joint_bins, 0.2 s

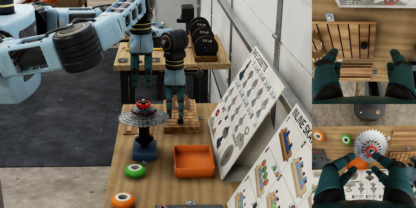R joints 103 31 -85 100 -77 100 161, 443 -81 240, 0 0 -100, 1 100 0, 36, tips 19 -26 131, 19 26 131, -19 26 131, -19 -26 131. L joints 87 28 -94 80 -91 85 -38, 537 120 81, 0 0 -100, 0 -100 0, 112, tips 18 66 131, 19 -66 131, -19 -66 131, -19 66 131. Torso joints 706. Base. Camera 502 -1459 682, -1 94 -35, 100 1 -2

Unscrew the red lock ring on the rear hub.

124 122 124 127 124 122 138 82 128 128 128 128 128 128 128 128 128 128 128 128 128 128 128 128 128 128 128 255 128 128 128 128 128 128 128 128 128 128 128 128 128 128 128 128
